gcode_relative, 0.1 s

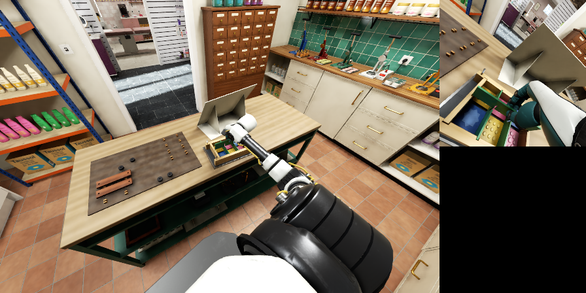R 493 -501 103, 5 -2 -100, 97 -25 6, 0, tips 15 40 124, 23 54 125, 6 54 125, -10 43 56, -22 42 51. Base. Head -40 46. Camera 54 -58 693, 53 -45 -72, -64 -77 0

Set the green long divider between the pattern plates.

G91 G1 X-0.1 Y-0.3 Z-1.8
